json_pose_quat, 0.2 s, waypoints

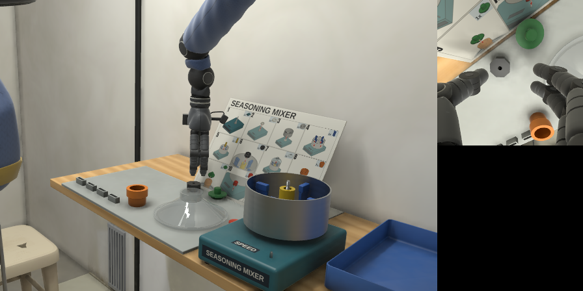R 895 -69 101, -2 0 -100, -84 -54 2, 66, tips 0 -45 177, 15 44 178, -15 44 178. Base. Camera -327 -744 523, 87 43 -25, 46 -89 5
{"arm": {"position": [0.895, -0.069, 0.101], "rotation": [0.005, 0.877, -0.481, -0.006], "gripper": 0.066, "thumb": [0.000, -0.045, 0.177], "index": [0.015, 0.044, 0.178], "middle": [-0.015, 0.044, 0.178]}, "base": [0.000, 0.000, 0.000]}

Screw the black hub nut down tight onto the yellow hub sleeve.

{"arm": {"position": [0.907, -0.052, 0.085], "rotation": [0.000, 0.882, -0.472, -0.002], "gripper": 0.067, "middle": [-0.015, 0.045, 0.178]}}
